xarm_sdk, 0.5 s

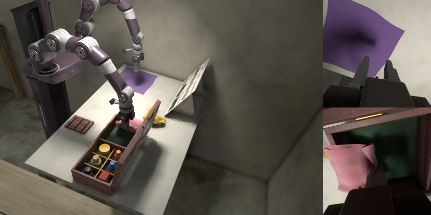R 557 -223 94, 0 0 -100, 0 -100 0, 3. L 399 251 148, 1 0 -100, 26 -97 0, 36. Base. Camera 972 -1059 1060, -20 73 -66, 93 35 11
right.set_servo_cartesian([557.3, -223.5, 93.6, -179.8, -0.2, 0.2])
right.set_gripper_position(23)
left.set_servo_cartesian([398.9, 250.9, 148.2, -180.0, -0.4, 15.0])
left.set_gripper_position(322)
base.move(0.0, 0.0, 0.0)

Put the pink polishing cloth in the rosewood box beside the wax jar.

right.set_servo_cartesian([557.3, -226.3, 90.2, -179.8, -0.3, 0.1])
right.set_gripper_position(13)
left.set_servo_cartesian([398.8, 251.0, 148.2, -180.0, -0.4, 15.0])
